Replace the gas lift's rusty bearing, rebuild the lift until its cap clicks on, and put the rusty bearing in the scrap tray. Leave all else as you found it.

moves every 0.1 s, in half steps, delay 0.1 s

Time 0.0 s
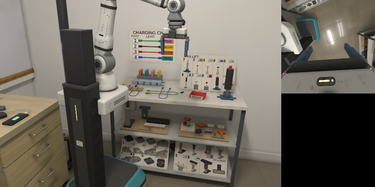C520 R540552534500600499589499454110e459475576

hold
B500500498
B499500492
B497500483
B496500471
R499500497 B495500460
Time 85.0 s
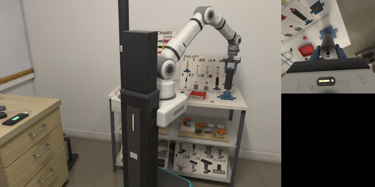C520 R657606644500600500581500441050e589507595

hold
R500500500500500500514
hold
hold
hold
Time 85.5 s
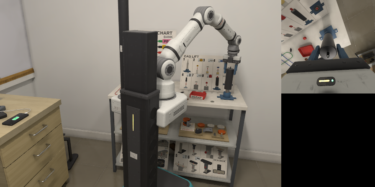C520 R657606644500600500581500441064e589507595

hold
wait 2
R500480500
R500458500
R500432500
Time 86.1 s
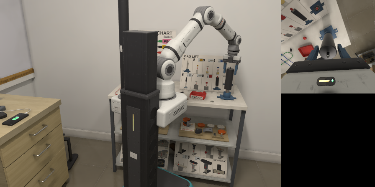C520 R657605644500600500581500441064e589507595

R499420497500500500472
R490428494
R475450486
R456492475
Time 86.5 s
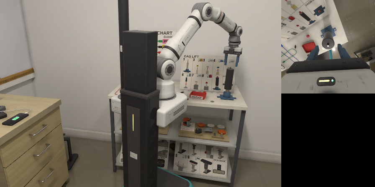C520 R656588643500600500581500441056e583499591

R441528464
R434558460
R435574462
R440584466
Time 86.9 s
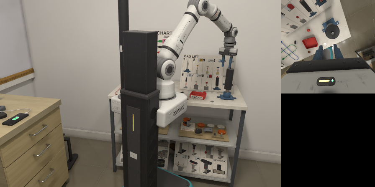C520 R643596635500600500581500441036e577493587

R446588468
R451594471
R459598473
R464600477
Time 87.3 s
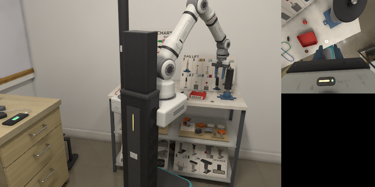C520 R632616629500600500581500441036e578495589

R469600481
R477600487
R485594490
R490570494
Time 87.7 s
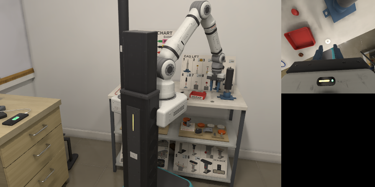C520 R627635626500600500581500441036e584501593

R496542499
R500520500
R500510500
R500504500
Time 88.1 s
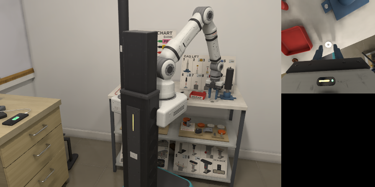C520 R626646625500600500581501441036e588507597

R500502500
R501502498
hold
hold
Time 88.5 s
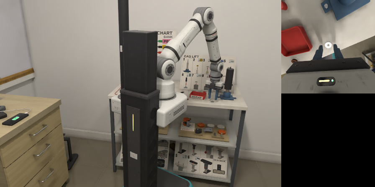C520 R626647625500600500581501441036e589508597

hold
R500514500
R500526500
R500524500
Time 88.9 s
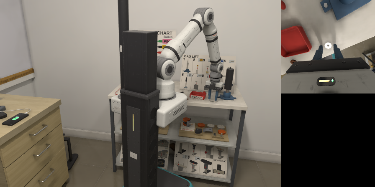C520 R626650625500600500581501441036e590510598

R498512499
R498504499
R500502500
hold
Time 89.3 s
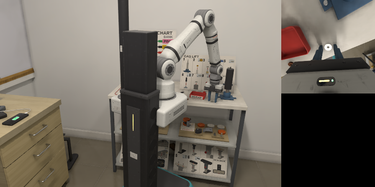C520 R626652625500600500581501441036e591511599

R500500500
hold
hold
R500500500500500500464
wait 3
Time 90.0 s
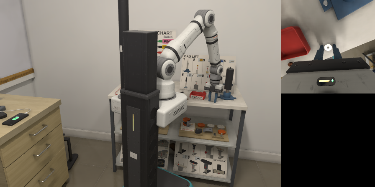C520 R626652625500600500581501441026e591511599

hold
hold
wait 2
R500488500
R500472500
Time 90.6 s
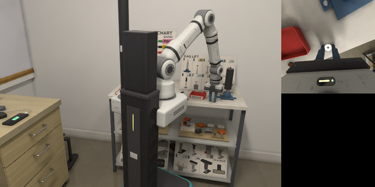C520 R626651625500600500581501441023e591511599

R502444501
R505420504
R512404507
R519400512
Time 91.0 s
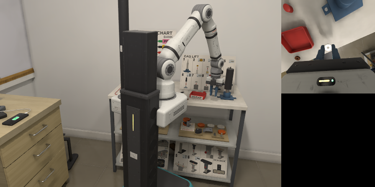C520 R626638626500600501581500441023e586504595

R526400516
R531402519
R537404521
R542406525
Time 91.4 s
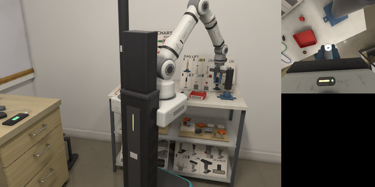C520 R633614629500600500581500441023e577494588

R547408529
R551412530
R556418532
R561426536
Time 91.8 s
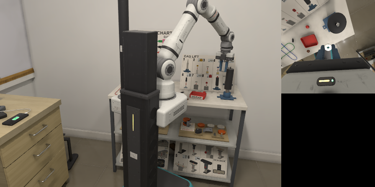C520 R644594636500600500581500441023e577494588

R561442536
R557464535
R544498525
R527528514
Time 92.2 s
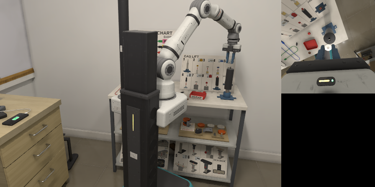C520 R655586642500600500581500441023e582498591

R512530507
R504516501
R500506500
hold
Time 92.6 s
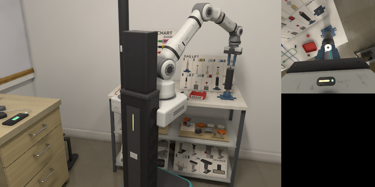C520 R657591644500600500581500441023e586503593

R500502500
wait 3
R498500499
R498504499
R500506500
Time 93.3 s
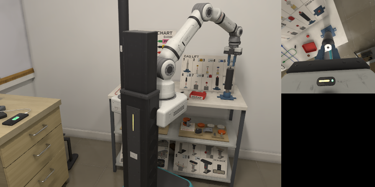C520 R657591644500600500581500441023e586503593

R500508500
R500508500
R498508499
R500510500
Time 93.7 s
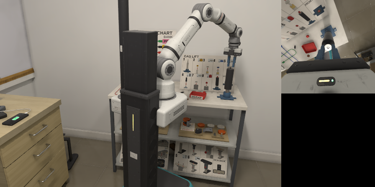C520 R657593644500600500581500441023e586503593

R500510500
R501510498
R501508498
R500506500
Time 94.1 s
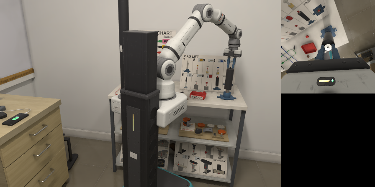C520 R657595644500600500581500441023e587504594

hold
hold
hold
R500500500500500500515
R500500500500500500513
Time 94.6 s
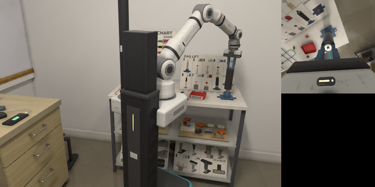C520 R657596644500600500581500441023e587504594

hold
hold
hold
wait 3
R498478499
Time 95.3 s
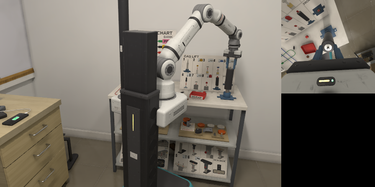C520 R657596644500600500581500441036e587504594

R497458501
R489448506
R475454516
R453482533
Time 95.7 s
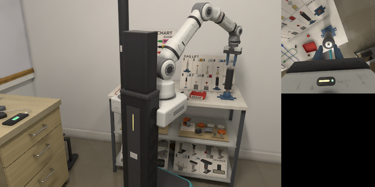C520 R656588645500600500580500441036e583501593

R433518545
R428548547
R429566546
R435578541
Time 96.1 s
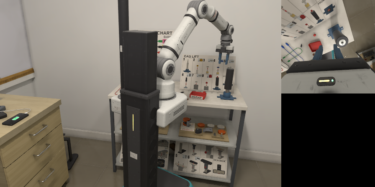C520 R642593654500600500581500441036e578499598

R440584539
R446588535
R452594531
R460598525
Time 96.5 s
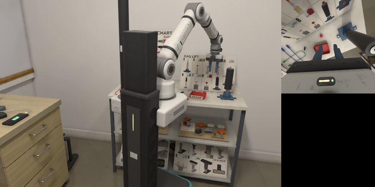C520 R629612662500600500581500441036e577504606

R466602521
R475602516
R481596510
R490570505
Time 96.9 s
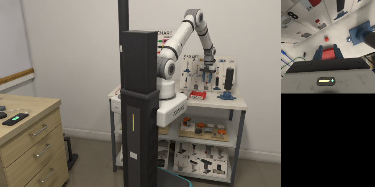C520 R623634667500600500581500441036e579515615

R497542503
R499520502
R500510500
R498506499
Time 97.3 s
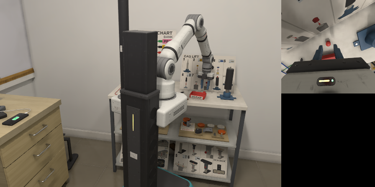C520 R622642667500600500581500441036e581518617

hold
R500502500
hold
hold
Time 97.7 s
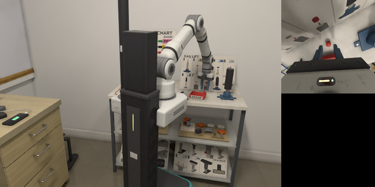C520 R622643667500600500581500441036e581519617

hold
R500514500
R500528500
R501530498
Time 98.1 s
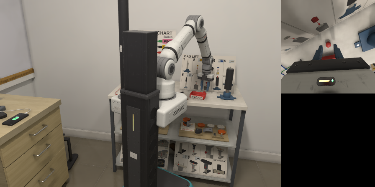C520 R622645667500600500581500441036e581519617

R501522498
R500516500
R500510500
R498506499
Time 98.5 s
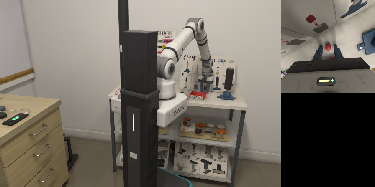C520 R622650667500600500581501441036e583523619

hold
hold
R500500500
hold
hold
R500500500500500500464
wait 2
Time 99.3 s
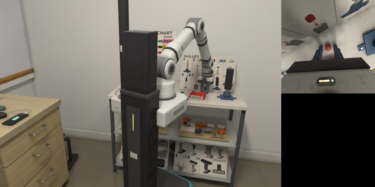C520 R622651667500600500581501441036e583523619

hold
hold
hold
hold
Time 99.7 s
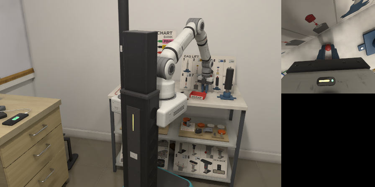C520 R622651667500600500581501441019e583523619

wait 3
R500488500
R501472498
R506444496
R511420494
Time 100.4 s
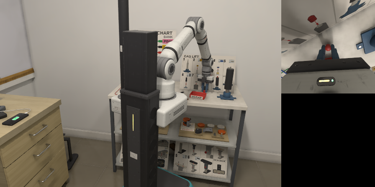C520 R623645667500600501581500441019e582519617

R520404486
R529400481
R537402476
R540404475
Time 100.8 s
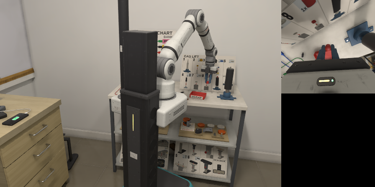C520 R627626664500600501581501441019e579511611

R543406472
R546408469
R550412466
R554414465
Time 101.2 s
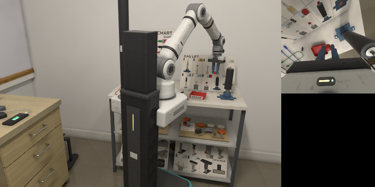C520 R638604656500600501581501441019e579502600

R557416464
R560422461
R560438461
R556458461
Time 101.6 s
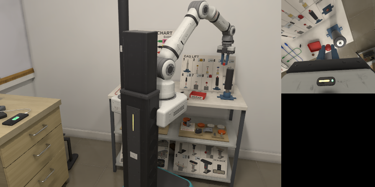C520 R649589649500600500581500441019e580500595

R543496472
R526524482
R511528494
R503516497
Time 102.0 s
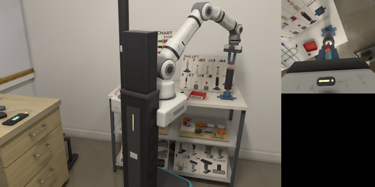C520 R657589644500600500581500441019e585502593

R501506498
R500504500
hold
hold
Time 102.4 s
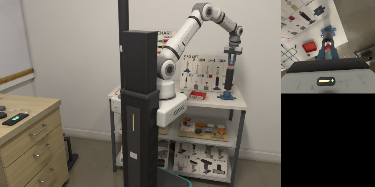C520 R657590644500600500581500441019e586502593

hold
R500502500
R500506500
R498508499
R498508499
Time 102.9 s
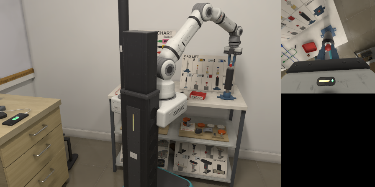C520 R657592644500600500581500441019e586503593

R500508500
R500510500
R500512500
R500512500
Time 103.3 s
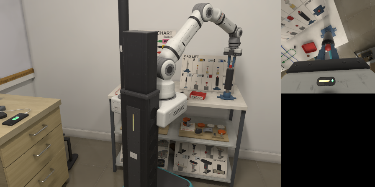C520 R657594644500600500581500441019e586503593

R501510498
R501514498
R501516498
R500516500
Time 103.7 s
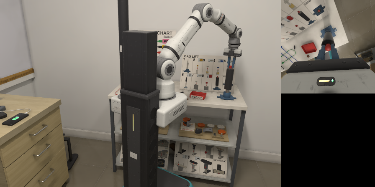C520 R657594644500600501581500441019e586503593

R500518500
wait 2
R500510500
R500504500
R500498500
R500494500
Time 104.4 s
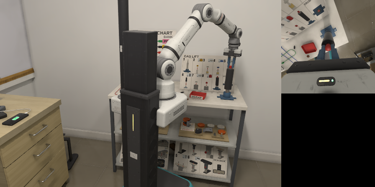C520 R657594644500600500580500441019e586503593

hold
hold
R498498499
hold
hold
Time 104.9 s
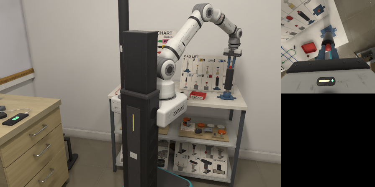C520 R657594644500600500580500441019e586503593

hold
R500498500500500500500
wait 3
R500498500500500500517
hold
hold
R498500499
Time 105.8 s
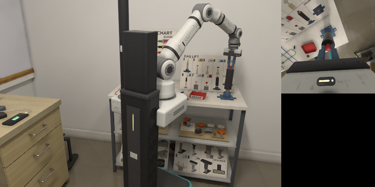C520 R657594644500600500580500441027e586503593

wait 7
R501500498
hold
hold
R500498500
R500482500
